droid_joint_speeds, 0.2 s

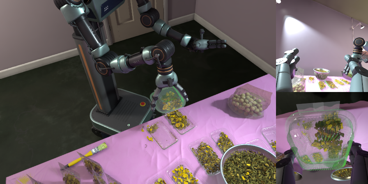R joints 26 8 95 -2 -111 -51, 567 -322 916, 18 -17 -97, 68 73 0, 126, tips 0 -75 145, 12 75 146, -12 75 146. L joints 21 -4 52 132 -68 -33, 630 47 988, 52 -67 53, -82 -57 8, 121, tips 0 69 145, 12 -69 147, -12 -68 147. Torso joints 725. Camera 805 -894 1613, -40 58 -71, 87 47 -10

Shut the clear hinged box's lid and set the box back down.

[-0.52, 0.64, 0.30, 0.72, 0.26, 0.06, 0.06, 0.000, 0.000, 0.000, 0.000, 0.000, 0.000, 0.000, 0.000, 0.000, 0.00, 0.00, 0.00, 0.00, 0.00, 0.00, 0.04, 0.000, 0.000, 0.000, 0.000, 0.000, 0.000, 0.000, 0.000, 0.000, 0.000]
